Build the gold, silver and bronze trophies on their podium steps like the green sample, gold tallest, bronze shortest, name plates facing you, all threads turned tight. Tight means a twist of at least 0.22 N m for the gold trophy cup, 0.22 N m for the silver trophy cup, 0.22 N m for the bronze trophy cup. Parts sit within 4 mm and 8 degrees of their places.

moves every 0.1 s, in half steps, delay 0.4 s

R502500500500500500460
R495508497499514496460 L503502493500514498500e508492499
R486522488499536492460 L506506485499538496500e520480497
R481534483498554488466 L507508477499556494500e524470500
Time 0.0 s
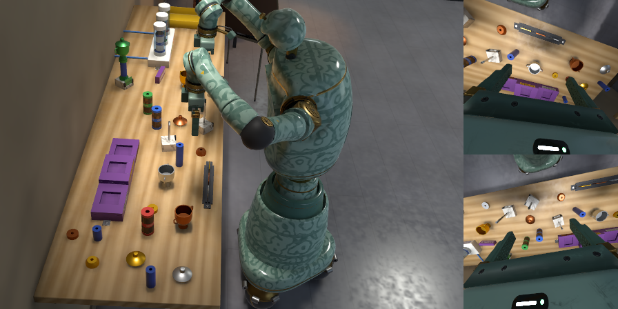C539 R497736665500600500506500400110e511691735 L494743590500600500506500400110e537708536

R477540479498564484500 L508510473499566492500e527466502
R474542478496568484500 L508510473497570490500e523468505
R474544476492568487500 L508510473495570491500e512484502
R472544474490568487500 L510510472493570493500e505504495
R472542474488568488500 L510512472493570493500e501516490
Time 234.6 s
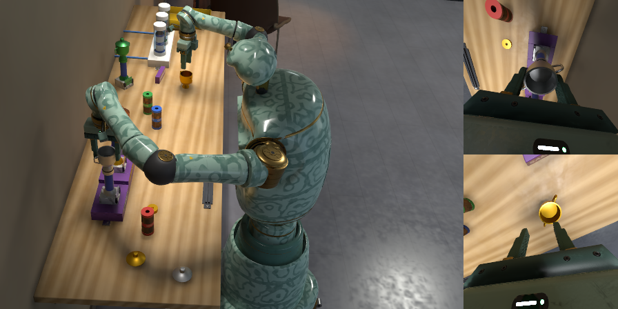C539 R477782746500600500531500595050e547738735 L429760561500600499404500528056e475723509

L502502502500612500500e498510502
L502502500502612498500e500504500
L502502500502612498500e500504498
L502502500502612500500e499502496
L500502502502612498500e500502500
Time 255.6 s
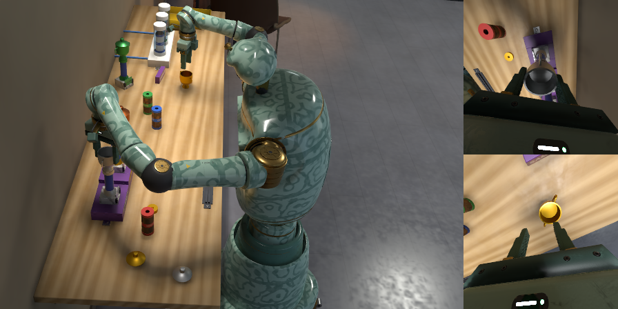C539 R477782746500600500531500595050e547738735 L429761560500600500420500560056e474729509

L502502500502612500500e500506498
L502502502502612498500e500504500
L500502502502612498500e500502500
L502502502502612498500e500502500
L502502502502598498500e502500498
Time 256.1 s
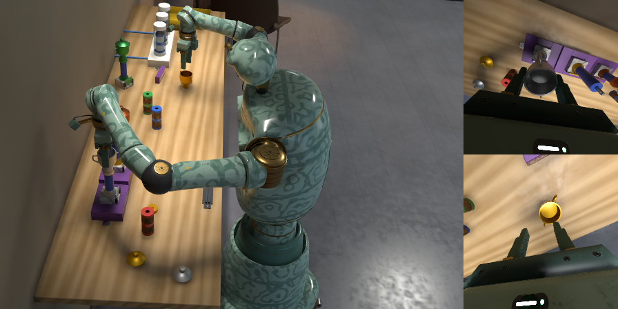C539 R477782746500600500531500595050e547738735 L429761560499600499515501599056e474730509

L502502502502556498500
hold
hold
L500500500500500500500
hold
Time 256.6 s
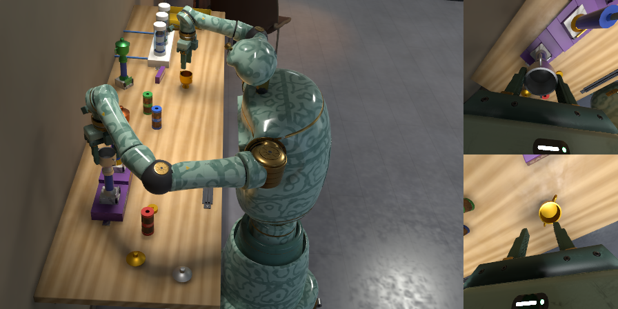C539 R477782746500600500531500595050e547738735 L428761560499600499586501551056e474730509

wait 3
L502500500500500500540
L502500500500500500540
L500498500500500500532
hold
hold
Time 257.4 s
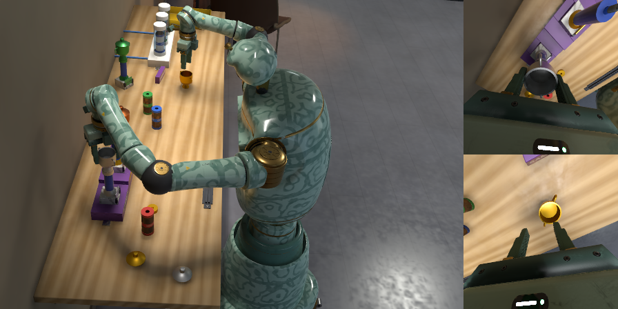C539 R477782746500600500531500595050e547738735 L428761560499600500587501550056e474730509

hold
L502500500502478500500
L504500501502440500500
L504500499500416500500
L502498500500410500500
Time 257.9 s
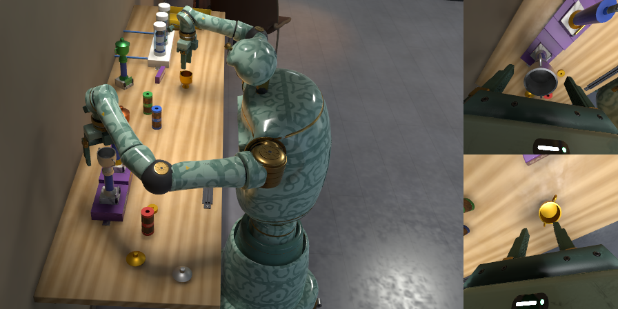C539 R477782746500600500531500595050e547738735 L428761560499600500587501550102e474730510

L502498500500410500500
L502498502500410500500
L502498500500430500500
L500500500500468500500
L500500500
